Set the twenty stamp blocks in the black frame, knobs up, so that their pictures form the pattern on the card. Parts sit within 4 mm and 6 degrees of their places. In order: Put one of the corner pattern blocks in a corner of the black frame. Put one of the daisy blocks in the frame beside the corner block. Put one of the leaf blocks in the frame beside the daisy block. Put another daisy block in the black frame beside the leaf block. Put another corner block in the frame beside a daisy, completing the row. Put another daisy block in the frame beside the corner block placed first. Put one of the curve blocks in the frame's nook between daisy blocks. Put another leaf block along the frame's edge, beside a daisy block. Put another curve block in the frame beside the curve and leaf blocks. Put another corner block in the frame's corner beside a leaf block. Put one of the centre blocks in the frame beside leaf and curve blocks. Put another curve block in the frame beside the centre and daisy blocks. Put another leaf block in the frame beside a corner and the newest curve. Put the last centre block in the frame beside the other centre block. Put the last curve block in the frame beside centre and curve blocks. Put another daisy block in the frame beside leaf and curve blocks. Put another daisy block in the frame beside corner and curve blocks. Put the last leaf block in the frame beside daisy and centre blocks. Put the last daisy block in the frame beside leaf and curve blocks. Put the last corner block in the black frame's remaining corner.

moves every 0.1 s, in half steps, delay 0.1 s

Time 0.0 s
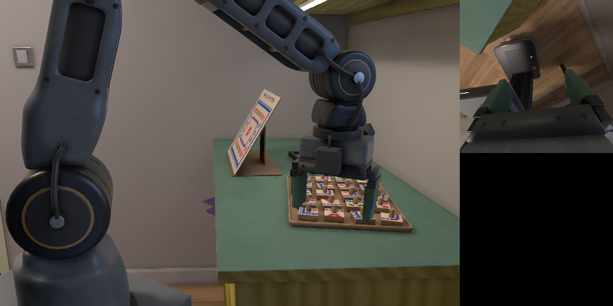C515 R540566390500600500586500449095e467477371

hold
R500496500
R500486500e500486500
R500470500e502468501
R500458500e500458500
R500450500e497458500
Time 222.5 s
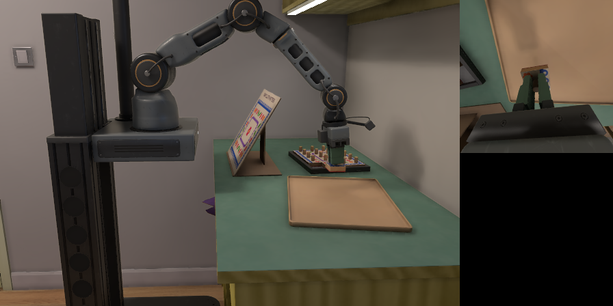C515 R579588540510599500508499400011e511481545

R496500609502496499500
R497500611500494500500
R497500611500494500500
R496500602
R494504590501496502500
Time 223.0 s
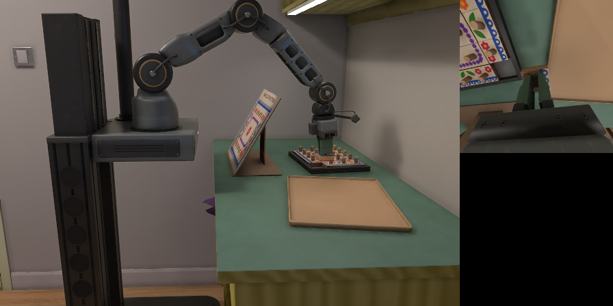C515 R578588571511599501512499401011e511482560

R496508571
R499512549502496499500
R501512527
R499510511
R499506503
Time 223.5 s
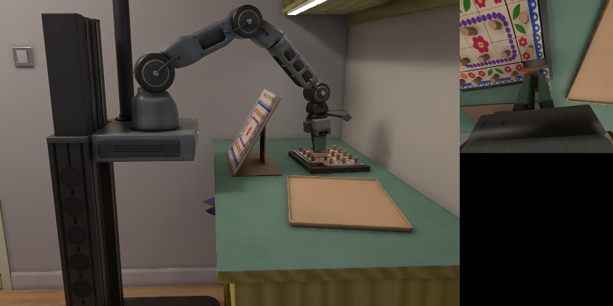C515 R578591588510599501515500401011e511485569

R500502500
hold
hold
hold
hold
R500514500
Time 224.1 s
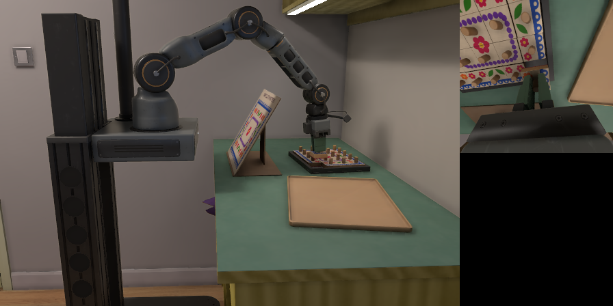C515 R578592588510599502515500401011e511486569

R502528499
R502534499
R500532500
R500528500
R500524500
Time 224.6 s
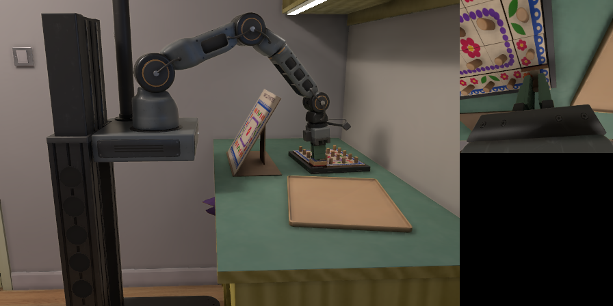C515 R578599588510599502515500401011e513490570

R500516500
hold
R500504500
R500506500
hold
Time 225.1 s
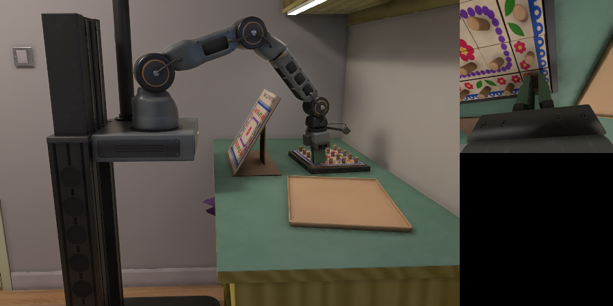C515 R578602588510599502515500401011e514493570

hold
R499500498500500500531
hold
R500500500
hold
hold
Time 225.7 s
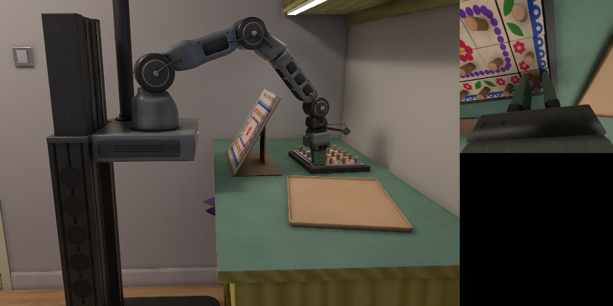C515 R578603588510599502515500401027e514493570

hold
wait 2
R500498500
R500486500
R499468498
R498448494
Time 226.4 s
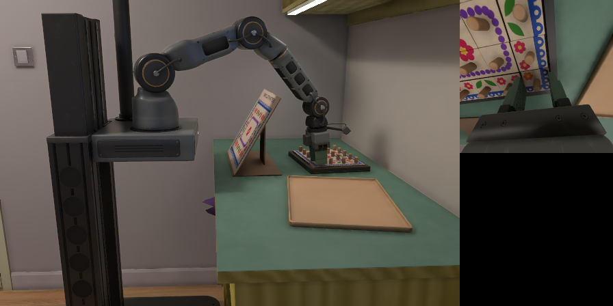C515 R578601588510599502515500401042e514493570

R499434485
R499434465
R500438443
R499448429
R497458423
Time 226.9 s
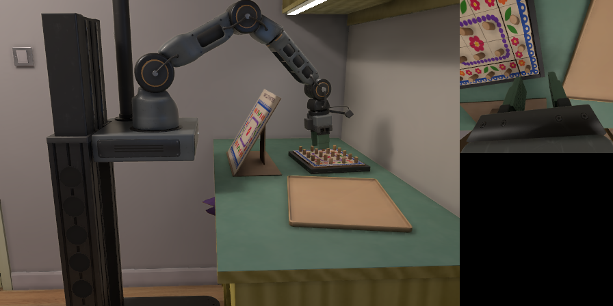C515 R578585581511599502515500401042e509481565

R499466427
R500472437
R499480454
R498486469
R499492484
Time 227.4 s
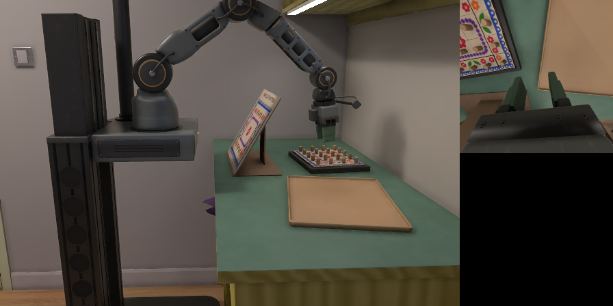C515 R577576563511599502515500401042e506474555

R499496492
hold
hold
R502500499
hold
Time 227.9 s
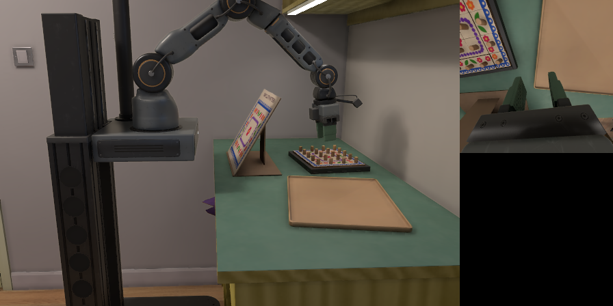C515 R577575561510599502515500401042e505473554

hold
hold
hold
hold
hold
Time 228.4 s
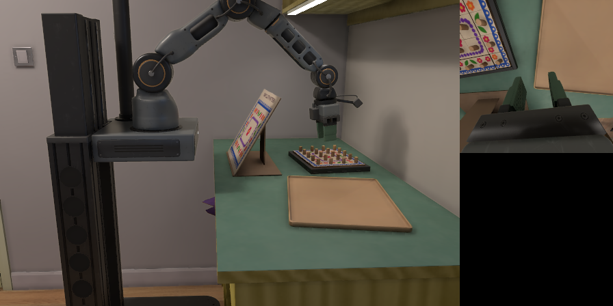C515 R577575560510599502515500401042e505473554

hold
hold
hold
hold
hold
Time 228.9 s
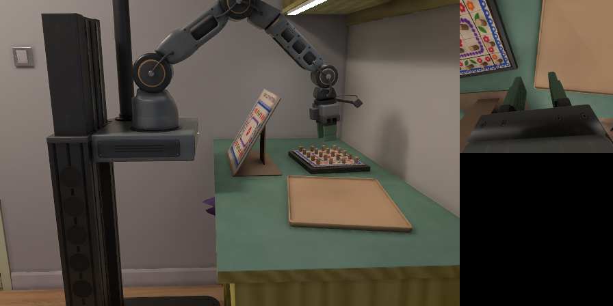C515 R577575560510599502515500401042e505473554

done
